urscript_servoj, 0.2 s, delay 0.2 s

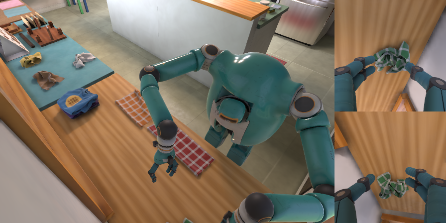R joints 90 39 -74 88 -101 74 78, 541 -28 967, 27 15 -95, -95 18 -24, 60, tips 0 -39 146, 12 38 147, -12 38 147. L joints 56 54 -30 94 -115 94 48, 546 273 967, 28 -9 -96, 95 19 26, 60, tips 0 39 146, 12 -38 147, -12 -38 147. Torso joints 488. Base. Camera 773 245 1761, -46 -48 -74, -72 70 0
servoj([1.5759, 0.6848, -1.2975, 1.5360, -1.7601, 1.2830, 1.3678]) # right
rq_move(134) # right
set_thumb([0.000, -0.039, 0.146]) # right
set_index([0.012, 0.038, 0.147]) # right
set_middle([-0.012, 0.038, 0.147]) # right
servoj([0.9767, 0.9425, -0.5159, 1.6436, -2.0004, 1.6481, 0.8354]) # left
rq_move(135) # left
set_thumb([0.000, 0.039, 0.146]) # left
set_index([0.012, -0.038, 0.147]) # left
set_middle([-0.012, -0.038, 0.147]) # left
set_torso([0.488])
set_base([0.000, 0.000, 0.0000])

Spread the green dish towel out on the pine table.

servoj([1.5745, 0.6871, -1.2971, 1.5364, -1.7595, 1.2819, 1.3658]) # right
rq_move(133) # right
set_middle([-0.012, 0.037, 0.147]) # right
servoj([0.9790, 0.9404, -0.5176, 1.6429, -2.0017, 1.6493, 0.8369]) # left
rq_move(133) # left
set_index([0.012, -0.037, 0.147]) # left
set_base([0.000, -0.001, -0.0172])
